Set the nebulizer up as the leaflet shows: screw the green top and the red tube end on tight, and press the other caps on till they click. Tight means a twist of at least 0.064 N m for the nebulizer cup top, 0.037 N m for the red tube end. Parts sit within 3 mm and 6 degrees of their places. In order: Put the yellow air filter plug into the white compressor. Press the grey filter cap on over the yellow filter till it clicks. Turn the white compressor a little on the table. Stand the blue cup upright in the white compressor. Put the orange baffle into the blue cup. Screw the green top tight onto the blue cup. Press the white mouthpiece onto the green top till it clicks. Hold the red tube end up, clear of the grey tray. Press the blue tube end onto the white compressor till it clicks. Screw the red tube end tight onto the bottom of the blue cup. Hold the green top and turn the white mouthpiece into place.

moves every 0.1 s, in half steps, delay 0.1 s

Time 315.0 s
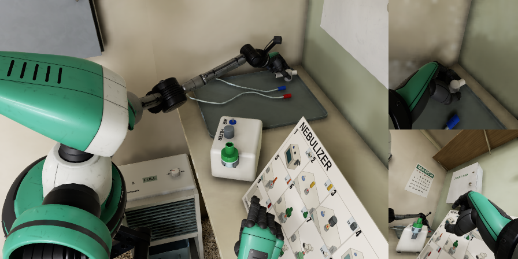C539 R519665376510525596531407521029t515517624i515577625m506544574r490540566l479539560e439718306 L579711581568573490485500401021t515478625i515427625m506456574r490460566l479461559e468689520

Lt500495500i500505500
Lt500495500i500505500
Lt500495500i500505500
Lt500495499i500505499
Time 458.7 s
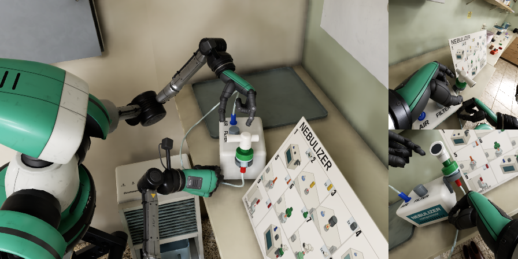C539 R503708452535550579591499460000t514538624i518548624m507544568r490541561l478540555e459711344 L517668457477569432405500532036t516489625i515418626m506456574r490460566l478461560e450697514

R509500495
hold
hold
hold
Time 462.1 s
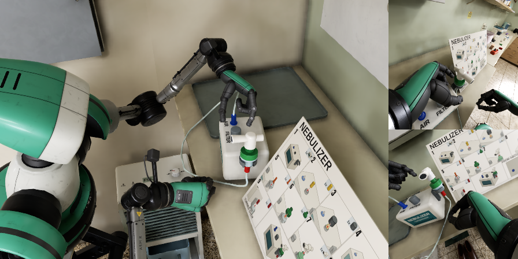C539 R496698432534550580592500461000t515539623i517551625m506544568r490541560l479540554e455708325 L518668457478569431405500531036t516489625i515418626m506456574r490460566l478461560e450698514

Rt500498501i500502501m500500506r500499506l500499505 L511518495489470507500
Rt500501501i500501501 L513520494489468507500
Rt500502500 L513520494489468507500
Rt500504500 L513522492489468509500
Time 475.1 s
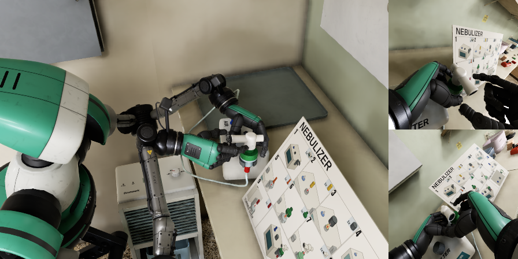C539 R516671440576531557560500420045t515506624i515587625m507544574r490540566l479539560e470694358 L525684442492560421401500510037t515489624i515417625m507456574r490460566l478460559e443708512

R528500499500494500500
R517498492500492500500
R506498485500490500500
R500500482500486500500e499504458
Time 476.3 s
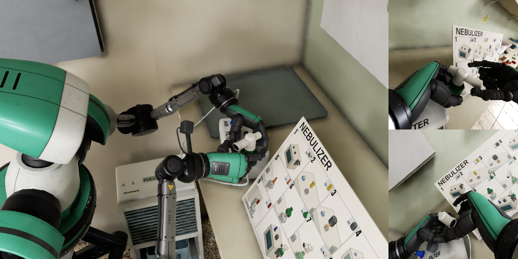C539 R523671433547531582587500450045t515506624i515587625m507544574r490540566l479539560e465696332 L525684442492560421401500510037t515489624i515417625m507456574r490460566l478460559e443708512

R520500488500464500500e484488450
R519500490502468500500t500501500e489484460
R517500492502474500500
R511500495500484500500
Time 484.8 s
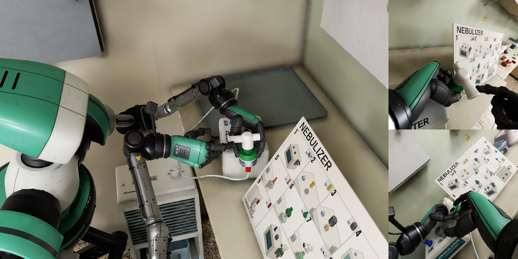C539 R506671444567530568572500430044t515507624i515587625m507544574r490540566l479539560e469695355 L524685443492560421401500511024t515481624i515428625m507455563r490457556l478458551e442708512

R509502479500494502500e500502468
R511502475500490502500
R513502473500484500500i500499499
R515500474500482500500i500504500
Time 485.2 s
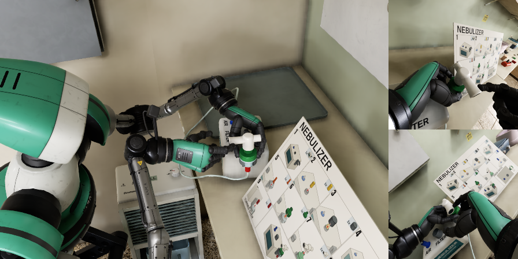C539 R507671441564531570574500433041t515507624i515582626m507544574r490540566l479539560e469696350 L525686443492560421401500511024t516481624i515428625m507455563r490457556l478458551e442708512

R510500481500488500500i500505500
Ri500504500
hold
hold
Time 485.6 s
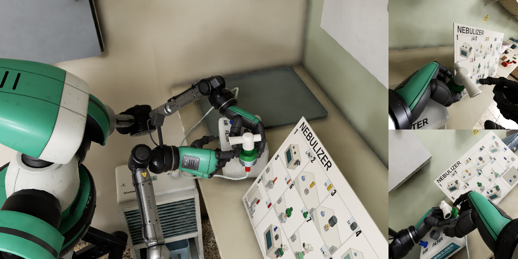C539 R509671437558531576579500439043t515507624i515586625m507544574r490540566l479539560e467697342 L525686443492560421401500510024t516481624i515428625m507455563r490457556l478458551e442708512

hold
hold
hold
hold
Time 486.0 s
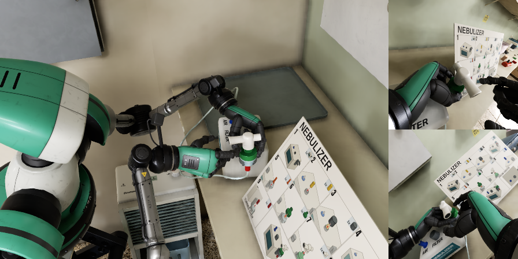C539 R508671437558531576579500439043t515507624i515587625m507544574r490540566l479539560e467697342 L525686443492560421401500510024t516481624i515428625m507455563r490457556l478458551e442708512

hold
R502500496
hold
hold
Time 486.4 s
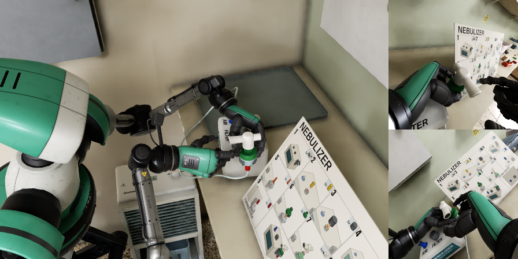C539 R509671437558531575579500439043t515507624i515587625m507544574r490540566l479539560e467697342 L525686443492560421401500510024t516481624i514428625m507455563r490457556l478458551e442708512

hold
hold
hold
hold
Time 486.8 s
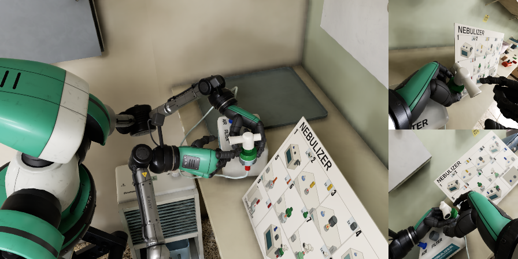C539 R509671437558531575579500439043t515507624i515587625m507544574r490540566l479539560e467697342 L525686444492560421401500510024t516481624i514428625m507455563r490457556l478458551e442708512

hold
hold
hold
Lt503465489
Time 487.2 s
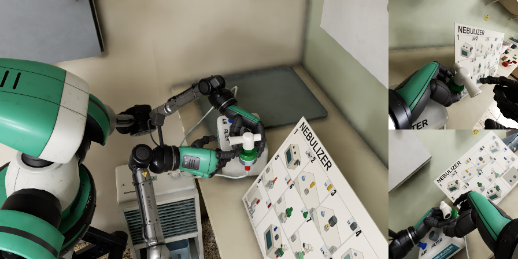C539 R509671437558531575579500439043t515507624i515587625m507544574r490540566l479539560e467697342 L525686444492560421401500510024t515481624i514428625m507455563r490457556l478458551e442708512

hold
hold
hold
hold
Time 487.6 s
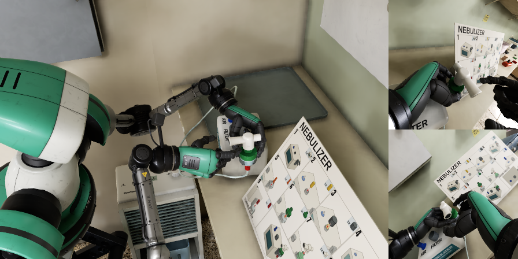C539 R509671437558531575579500439043t515507624i515587625m507544574r490540566l479539560e467697342 L525686444492560421401500510024t515481624i514428625m507455563r490457556l478458551e442708512

hold
R507500493500486500500
R516500486500474500500
R521500480500468500500e483498427
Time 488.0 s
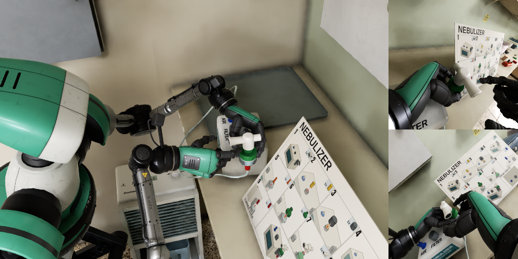C539 R509671437557531576580500440043t515507624i515587625m507544574r490540566l479539560e467697340 L525686444492560421401500510024t515481624i514428625m507455563r490457556l478458551e442708512

R521500480500464500500e481492427
R523498481500462500500e479490429
R523498481500462500500e476488437
R523498481502464500500e479482443
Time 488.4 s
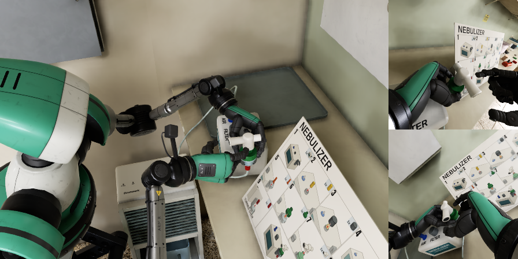C539 R512671435538531587592500460043t515507624i515587625m507544574r490540566l479539560e463696326 L525686443492560421401500510024t515481624i514428625m507455563r490457556l478458551e442708512

R523498481502464500500
R522500483500468500500
R518498484500474500500
R511498491502484500500
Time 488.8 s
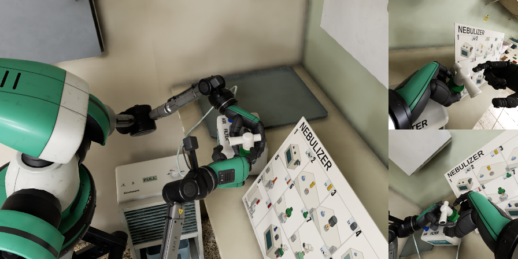C539 R516671432515531594599500485043t515507624i515587625m507544574r490540566l479539560e460692315 L525686444492560421401500510024t515481624i514428625m507455563r490457556l478458551e442708512

hold
R500500498
hold
hold
hold
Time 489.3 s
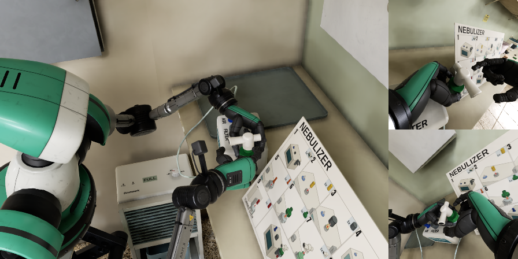C539 R517671430505530595600500494043t515507624i515587625m507544574r490540566l479539560e459691313 L525686443492560421401500510024t515481624i514428625m507455563r490457556l478458551e442708512

L499500492
Lt502473493i504526493
Lt500491499i501509499
Lt500501500i500499500
L499500490i500499500
Lt501501500i500498500
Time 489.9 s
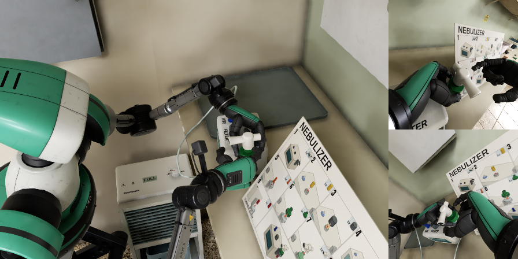C539 R517671431506530595600500494043t515507624i515587625m507544574r490540566l479539560e459691313 L525685444492560421401500510026t514482624i514427625m507455563r490457556l478458551e442708512

Lt501502500i500497500
Lt501506500i500494500m500500502r500501501l500501501
Lt501508500i501491500m500501506r500502504l501503503
Lt500506500i501493500m500503508l500501504
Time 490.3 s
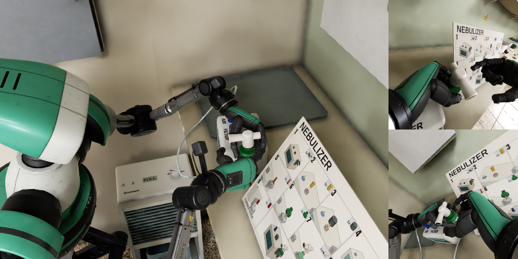C539 R518671430506530595600500494043t515507624i515587625m507544574r490540566l479539560e459691313 L525686442492560421401500510031t515485624i514423625m507455563r490457556l478459551e442708512

Lt500502500m499501511r500501507l500501503
Ll500499504
Lm500499509r500500504
Lm500499509r500500502l500500503
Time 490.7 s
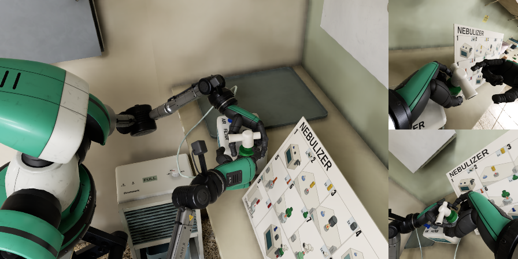C539 R517671431505530595600500494043t515507624i515587625m507544574r490540566l479539560e459691313 L525685443492560421401500510038t515490624i515417625m506458570r490460563l478461555e442708512

Lm500498510
Lm500497509r500500501
Ll501500501
hold
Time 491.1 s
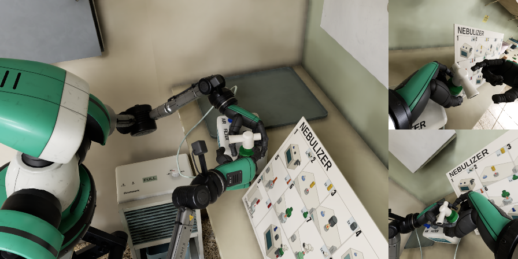C539 R517671431505530595600500494043t515507624i515587625m507544574r490540566l479539560e459691313 L525685443492560421401500510038t515490624i515417625m506457575r490460565l478461558e442708512

hold
Lm499498504
hold
hold
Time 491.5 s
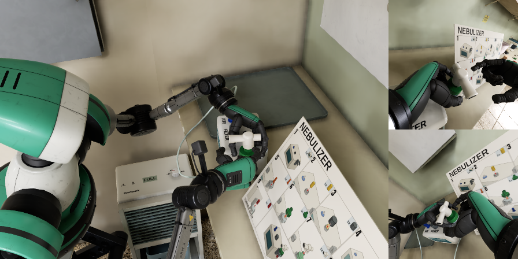C539 R517671430506530595600500494043t515507624i515587625m507544574r490540566l479539560e459691313 L525685443492560421401500510038t515490624i515417625m507456577r490459566l479460559e442708512

R500492496491494493500 L498498500m500499503
R500484496482488484500 L498494504m500499502
R499478496476484479500 L498496502
R499478496477482477500 L498498498
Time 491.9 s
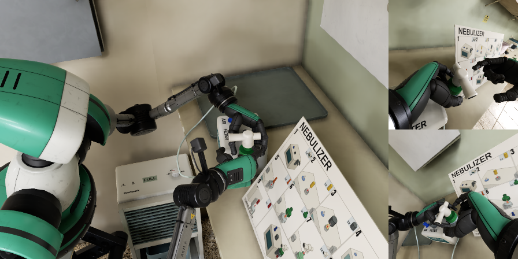C539 R517670430504536593600494498043t515507624i515587625m507544574r490540566l479539560e460687313 L525684444492560421401500510039t515490624i515417625m506456577r490459566l479460559e442708513

R499476496477480477500 Lm500499501
R499478496475482477500 Lm500499500
R499478496475482477500
R498480498475482477500t500503500i500496500e506456499
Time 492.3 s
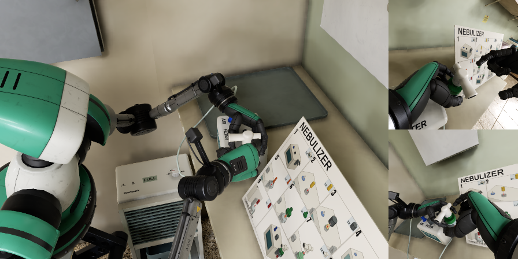C539 R517666429499552586597479513043t515507624i515587625m507544574r490540566l479539560e461678311 L524684444492560421401500510039t515490624i515417625m506455577r490459566l479460559e442708513

R500480502475480477500t500509500i500491500 Lm500501500
R500484504475482477500t500504500i500496500
R499490506477482477500t501515499i501486499m500500498r500500498l500501498 Lm500501499
R499494508477482477500t500502500i500496500m500500501r501500500l500501500
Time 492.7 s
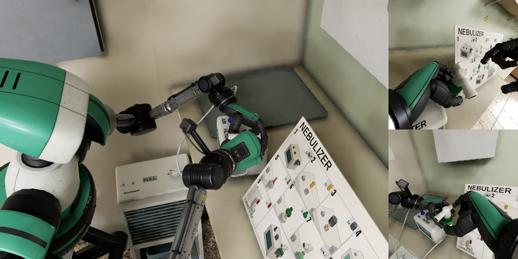C539 R517663429498565576590468529035t515512624i515581625m507544574r490540566l479539560e463670312 L524684444492560421401500510039t515490624i515417625m506455577r490459566l479460559e442708513

R501494510475480477500t500502500i500497500m500500501r500500501 Lm500501498
R501492510475480477500t500505499i500493499m500500501r500500501
R501492510475482477500t501518497i502482497m500500497r500500497l500500498 Lm500501498
R499494510477482475500t500501500i500499500m499500500r500500499l500499500 Lm500501499
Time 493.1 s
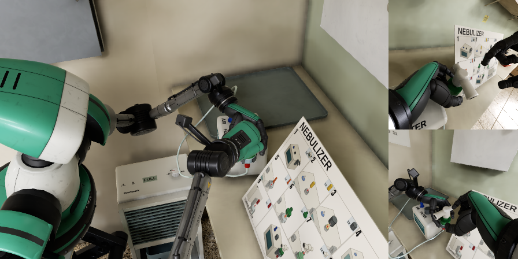C539 R517662431502579562578460549025t515518624i515574625m507544574r490540566l479540560e466666316 L524684444492560421401500511038t515490624i515417625m506456575r490459566l479460559e442708513

R499494510477482475500t500494501i499509501m500500501r500500501
R499494510475482477500m500500502l500500501
R499492510475482477500
R499494510475482477500
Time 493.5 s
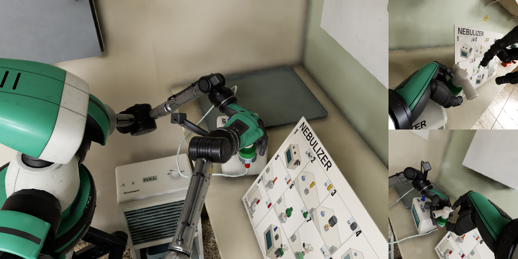C539 R517661432509588548563458565024t515519624i515574625m506543574r490540566l479539559e468661320 L524684444492560421401500510038t515490624i515417625m506457574r490459566l479460559e442708513

R499496510477482477500e506472519
R499496512477482477500
R498496514475482477500
R498498516475482477500
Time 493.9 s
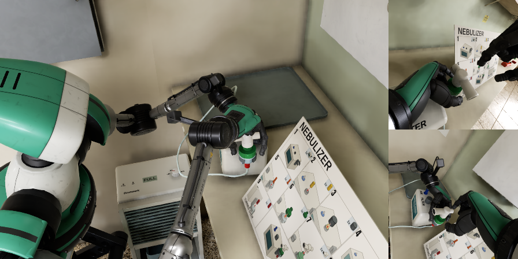C539 R518660434519592533547462579027t515518624i515576625m506543574r490540566l478539559e469656324 L524684444492560421401500510038t515490624i515417625m506457574r490459566l479460559e442708513

R498500516475482477500
R498500516477482477500 Lm501500501
R498500518477482477500
R498500518475482477500
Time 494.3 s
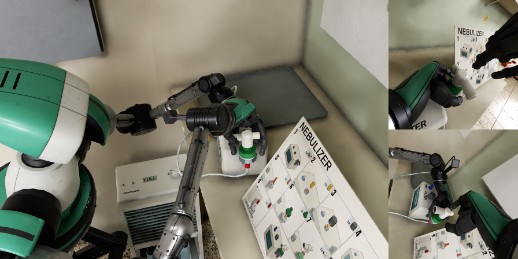C539 R518660437531593520530471591027t515518624i515576625m506543574r490540566l478539559e471652330 L524684444492560421401500510038t515490624i515417625m506457574r490459566l479460559e442708513

R496500518475482475500
R496500516477482475500 Lm500499500
R498502516477482477500
R498502516477482477500 Lm499499500
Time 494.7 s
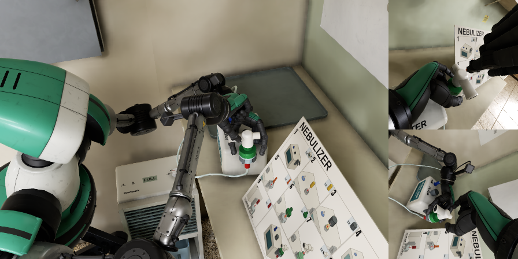C539 R518660440546589508514484598027t515518624i515576625m506543574r490540566l478539559e471648336 L524684444492560421401500510038t515490624i515417625m507457574r490459566l479460559e442708513

R498502514478484479500
R499500512482486484500 Lm499500501
R497500506489492491500
R498500502 Lm500501500
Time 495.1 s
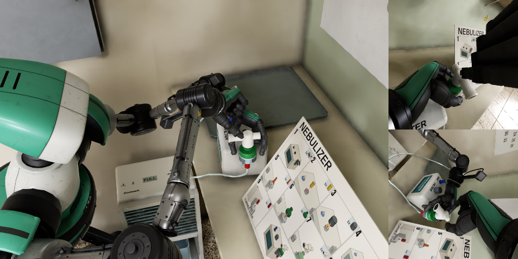C539 R518661443557582501503497600027t515518624i515576625m506543574r490540566l478539559e472645341 L524684444492560421401500510039t515490624i515417625m506456574r490459566l479460559e442708513

hold
hold
hold
hold
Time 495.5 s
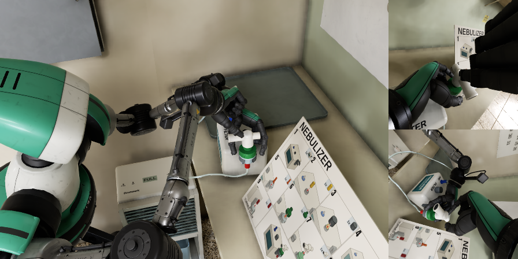C539 R518661443559581500500500600027t515518624i515576625m506543574r490540566l478539559e472645341 L524684444492560421401500510038t515490624i515417625m506456574r490459566l479460559e442708513

R498498502
hold
hold
hold
R506516503500496500500 L497498506
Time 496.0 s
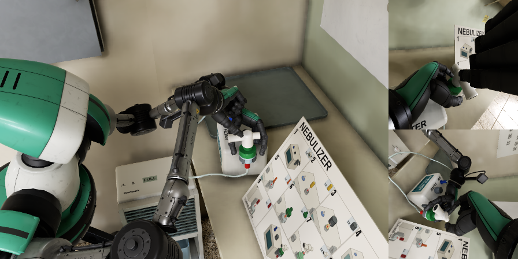C539 R518660443559581500500500600027t515518624i515576625m506543574r490540566l478539559e472645341 L524684444492560421401500510038t515490624i515417625m506457574r490459566l479460559e442708513

R513532506500490500500e504516499 L497496510
R517538506500490500500 L499496510
R518530504500494500500
R514528502500496500500
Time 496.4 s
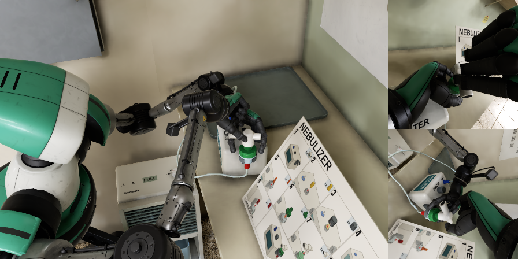C539 R521666445559581503495500600027t515518624i515576625m506543574r490540566l478539559e472647341 L524684446492560421401500510038t515490624i515417625m506457574r490459566l479460559e441707513

R512524501
hold
R502504500
hold
